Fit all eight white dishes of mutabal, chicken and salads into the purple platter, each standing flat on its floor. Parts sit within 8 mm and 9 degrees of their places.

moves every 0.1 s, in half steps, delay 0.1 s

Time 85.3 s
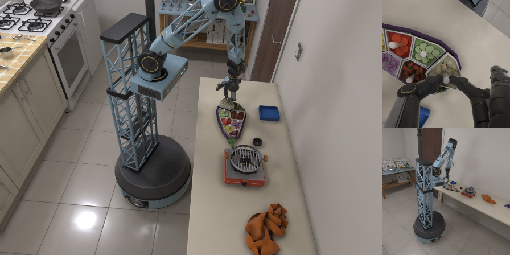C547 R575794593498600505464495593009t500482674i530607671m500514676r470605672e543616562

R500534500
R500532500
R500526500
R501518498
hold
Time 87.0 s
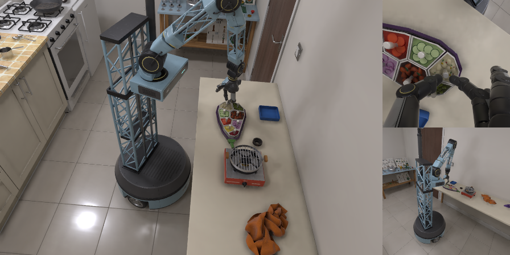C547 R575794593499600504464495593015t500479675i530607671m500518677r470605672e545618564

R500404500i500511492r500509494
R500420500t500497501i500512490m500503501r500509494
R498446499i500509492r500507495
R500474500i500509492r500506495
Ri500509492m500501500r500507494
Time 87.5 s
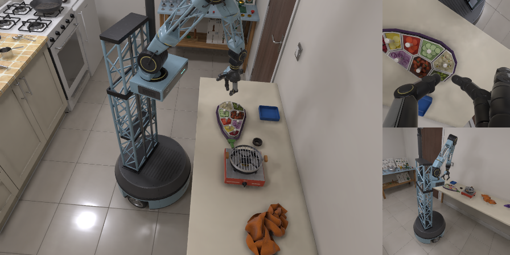C547 R575775593499600504464496593025t500475676i530617663m500523678r470617664e529606556

Rt500499500i500508493
Ri500505496
Ri500504497r500505496
Ri500501499r500505496
R500500500r500505496
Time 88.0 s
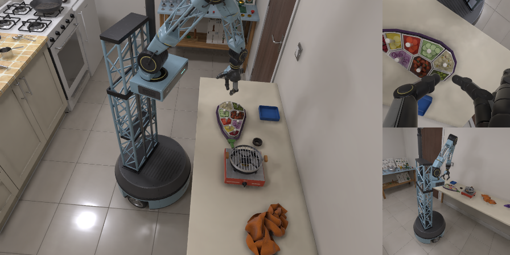C547 R575775593499600505464495593026t500474676i530625657m500524678r470621661e528606555

Rr500503497
hold
hold
hold
hold
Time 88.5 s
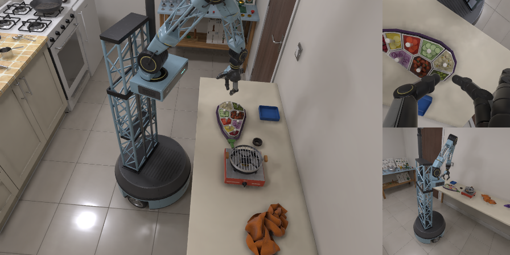C547 R575775593499600505464495593026t500474676i530623658m500524678r470625657e528606555

hold
hold
hold
hold
hold
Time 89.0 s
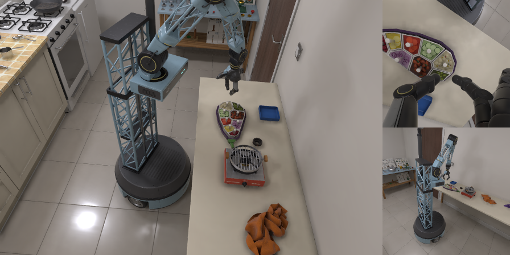C547 R575775593499600505464495593026t500474676i530623658m500524678r470625657e528606555

done
